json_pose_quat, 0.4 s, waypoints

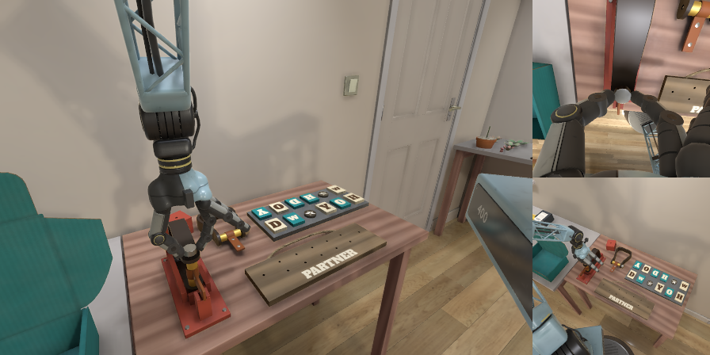R 674 -7 153, 0 0 -100, -55 -83 0, 23, tips 0 -22 176, 30 126 155, 0 24 181, -30 126 155. Camera 335 353 497, 36 -85 -38, -92 -38 -2
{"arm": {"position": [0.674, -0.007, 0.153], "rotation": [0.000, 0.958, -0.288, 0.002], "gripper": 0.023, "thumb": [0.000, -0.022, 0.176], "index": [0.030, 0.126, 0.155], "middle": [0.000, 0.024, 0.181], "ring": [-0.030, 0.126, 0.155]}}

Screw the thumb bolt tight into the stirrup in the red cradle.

{"arm": {"position": [0.675, -0.008, 0.152], "rotation": [-0.002, 0.782, -0.623, 0.001], "gripper": 0.009, "thumb": [0.000, -0.011, 0.172], "index": [0.030, 0.125, 0.156], "middle": [0.000, 0.011, 0.177]}}
